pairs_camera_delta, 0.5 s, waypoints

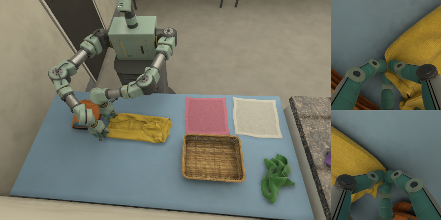R -391 150 1109, 8 49 87, -100 4 7, 0, tips 0 -11 146, 4 2 148, -5 3 148. L -355 39 1170, 7 50 87, 98 15 -17, 2, tips 0 12 145, 6 -2 148, -9 -2 148. Base. Camera 1835, -7 -49 -87

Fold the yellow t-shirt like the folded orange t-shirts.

R: position x=+20 y=-34 z=-69 rotation rx=+0.1 ry=+0.3 rz=+1.2 grip=+48 thumb thumb_x=+0 thumb_y=+30 thumb_z=-21 index index_x=-38 index_y=-22 index_z=-42 middle middle_x=+38 middle_y=-22 middle_z=-41 | L: position x=+13 y=-39 z=-66 rotation rx=+0.3 ry=-1.0 rz=-1.1 grip=+43 thumb thumb_x=+0 thumb_y=-29 thumb_z=-20 index index_x=-38 index_y=+21 index_z=-41 middle middle_x=+40 middle_y=+20 middle_z=-40 | base forward=+0 left=+0 turn_left=+0.0
